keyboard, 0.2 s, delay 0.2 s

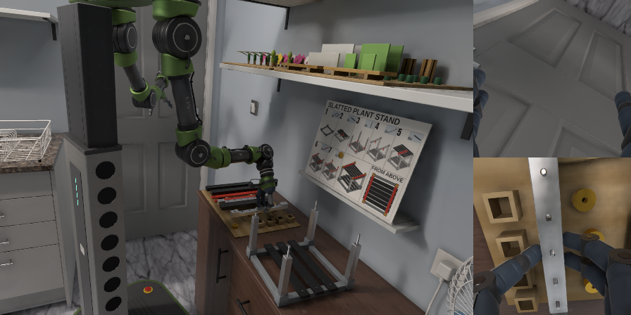R 170 609 1156, 0 100 0, -40 0 92, 17, tips 0 -17 145, 12 17 147, -12 17 146. L -469 361 1948, 1 88 48, -74 33 -59, 126, tips 0 75 145, 12 -74 147, -12 -74 147. Base. Camera 1471, 3 32 95, 100 -8 0

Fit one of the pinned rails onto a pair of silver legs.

R> d12 r34 s31 x15
